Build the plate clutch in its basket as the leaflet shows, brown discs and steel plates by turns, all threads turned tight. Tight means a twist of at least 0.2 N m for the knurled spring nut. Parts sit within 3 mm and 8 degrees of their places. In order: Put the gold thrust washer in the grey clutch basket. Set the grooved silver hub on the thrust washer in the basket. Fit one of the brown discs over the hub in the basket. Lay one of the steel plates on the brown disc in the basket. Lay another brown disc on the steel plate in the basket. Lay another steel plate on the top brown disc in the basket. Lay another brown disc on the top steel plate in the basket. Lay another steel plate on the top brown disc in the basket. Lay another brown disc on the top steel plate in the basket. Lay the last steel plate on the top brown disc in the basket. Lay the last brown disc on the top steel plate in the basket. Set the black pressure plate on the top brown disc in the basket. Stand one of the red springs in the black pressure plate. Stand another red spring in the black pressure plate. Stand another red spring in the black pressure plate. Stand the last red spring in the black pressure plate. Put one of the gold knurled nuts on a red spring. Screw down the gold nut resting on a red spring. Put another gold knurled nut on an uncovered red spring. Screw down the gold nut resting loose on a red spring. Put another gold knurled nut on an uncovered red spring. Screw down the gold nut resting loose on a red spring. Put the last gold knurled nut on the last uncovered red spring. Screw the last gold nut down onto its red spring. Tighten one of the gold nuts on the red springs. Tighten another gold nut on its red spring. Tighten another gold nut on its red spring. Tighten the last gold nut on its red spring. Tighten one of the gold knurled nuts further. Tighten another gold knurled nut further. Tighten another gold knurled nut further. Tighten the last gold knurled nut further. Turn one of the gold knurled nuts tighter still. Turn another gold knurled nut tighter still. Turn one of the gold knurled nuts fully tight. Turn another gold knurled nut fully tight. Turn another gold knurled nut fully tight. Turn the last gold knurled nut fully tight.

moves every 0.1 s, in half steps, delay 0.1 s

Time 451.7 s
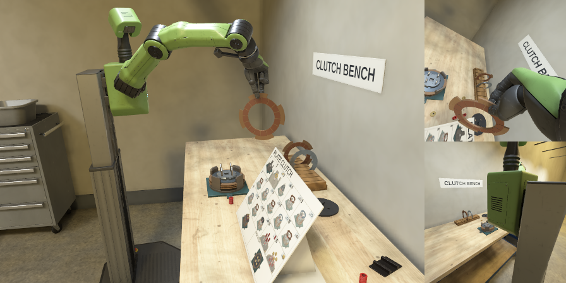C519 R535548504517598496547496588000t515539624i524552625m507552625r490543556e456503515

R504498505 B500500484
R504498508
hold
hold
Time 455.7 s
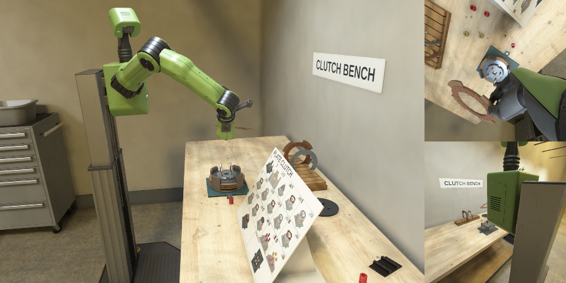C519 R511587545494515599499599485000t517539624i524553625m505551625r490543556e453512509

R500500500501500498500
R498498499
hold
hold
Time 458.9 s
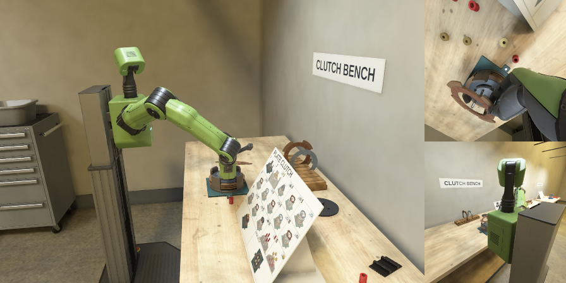C519 R511627546492515599501599485000t516539624i524553625m507551625r490543556e453553509

R497446500e498452499
R498442499e497450500
R497446500e500452500
R497452500e500454500
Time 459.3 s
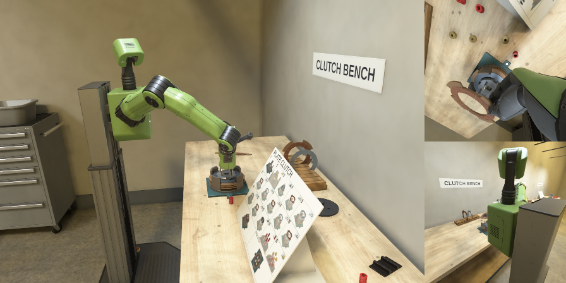C519 R511616546492515599501599485000t516539624i524553625m507551625r490543556e453543509

R497452500e500454500
R497452500e500454500
R497452500e500454500
R497454500e500454500
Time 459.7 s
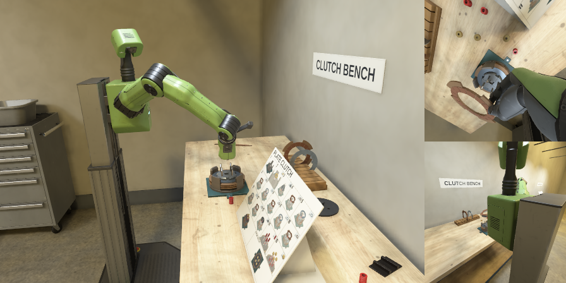C519 R511606546492514599501599486000t516539624i524553625m507551625r490543556e453533509

R497454500e500454500
R497450500e500454500
R497450500e500454500
R498450499e500454500
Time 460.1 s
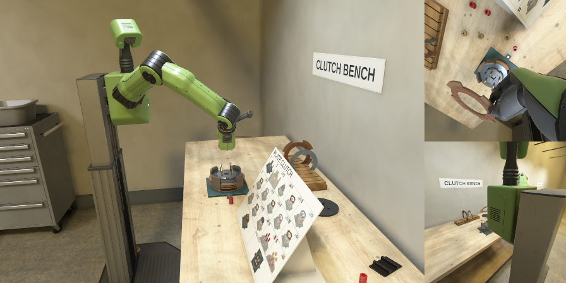C519 R511596546492514599501599486000t516539624i524553625m507551625r490543556e453523509

R497452500e500454500
R497452500t497522490e500454500
R497452500e500454500
R497454500e500454500
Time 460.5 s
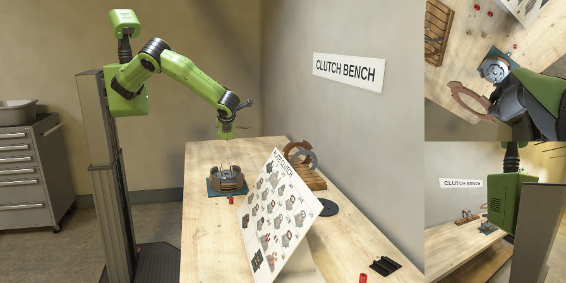C519 R511586546492515599501599485000t516539624i524553625m507551625r490543556e453513509

R497454500e500454500
R497456500e500456500
R497464500e503458500
R499476502e503472500
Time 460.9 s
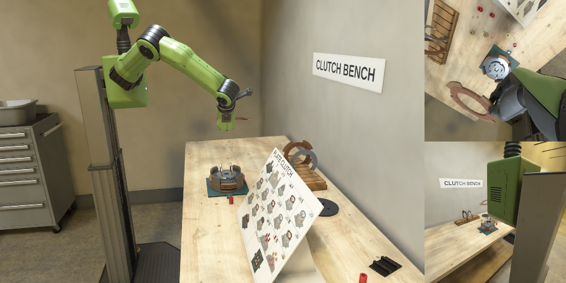C519 R511577546492515599501599485000t516539624i524553625m507551625r490543556e453503509

R500486500e500486500
R500494500
hold
hold
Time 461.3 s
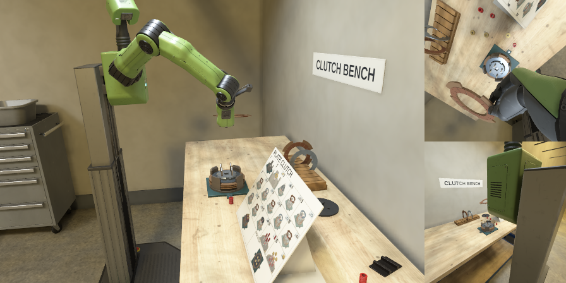C519 R511575546492515599501599485000t515539624i524553625m507552625r490543556e453499509

B500500505
B500500519
B500500538
R502500504 B500500553
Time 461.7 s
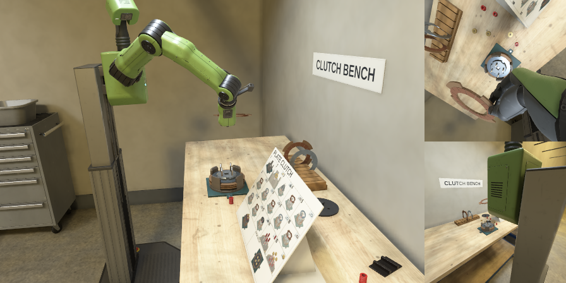C519 R513574550489515598501599485000t515539624i524553625m507552625r490543556e455499510

R502500507 B500500559
B500500555
B500500543
B500500524
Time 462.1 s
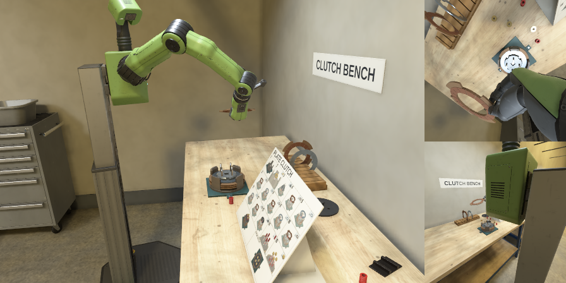C519 R522575572473515595503599485000t515539624i524553625m507552625r490543556e471499523

R497498494
hold
hold
hold
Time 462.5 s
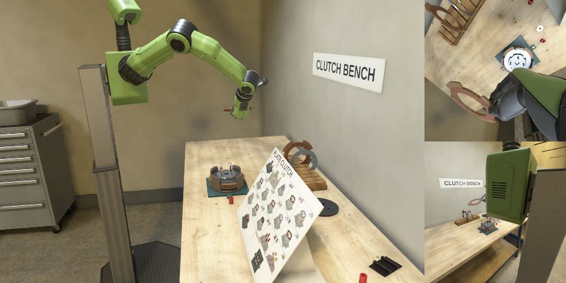C519 R523575575471515594504599486000t515539624i524553625m507552625r490543556e475499526

hold
hold
hold
R499502499
